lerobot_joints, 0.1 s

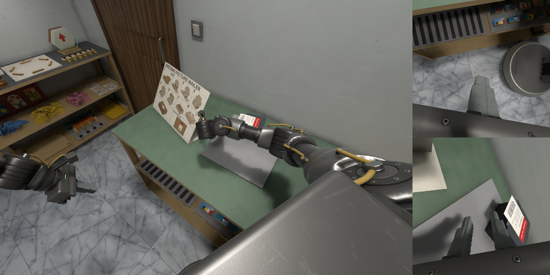R joints 42 35 -55 83 -26 -94 48, 631 -429 905, 41 -71 -57, 3 -62 78, 28. L joints 73 37 -79 92 -72 2 51, 541 170 965, -1 -43 -90, -100 3 -1, 0. Torso joints 825. Base. Head -30 48. Camera 119 -40 1520, 58 -33 -74, -50 -87 0
{"right_j1.pos": 42.4, "right_j2.pos": 35.0, "right_j3.pos": -55.4, "right_j4.pos": 82.7, "right_j5.pos": -25.6, "right_j6.pos": -94.3, "right_j7.pos": 48.2, "right_grip.pos": 25, "left_j1.pos": 73.4, "left_j2.pos": 36.6, "left_j3.pos": -78.8, "left_j4.pos": 92.4, "left_j5.pos": -71.6, "left_j6.pos": 2.2, "left_j7.pos": 50.8, "left_grip.pos": 0, "t1.pos": 825.3, "forward.pos": 0.0, "left.pos": 0.0, "turn_left.pos": 0.0, "pan.pos": -29.9, "tilt.pos": 47.9}

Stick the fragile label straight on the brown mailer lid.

{"right_j1.pos": 45.5, "right_j2.pos": 32.4, "right_j3.pos": -58.7, "right_j4.pos": 70.6, "right_j5.pos": -19.1, "right_j6.pos": -97.9, "right_j7.pos": 55.2, "right_grip.pos": 25, "left_j1.pos": 73.4, "left_j2.pos": 36.6, "left_j3.pos": -78.8, "left_j4.pos": 92.4, "left_j5.pos": -71.6, "left_j6.pos": 2.3, "left_j7.pos": 50.8, "left_grip.pos": 0, "t1.pos": 825.3, "forward.pos": 0.0, "left.pos": 0.0, "turn_left.pos": 0.0, "pan.pos": -29.8, "tilt.pos": 47.9}
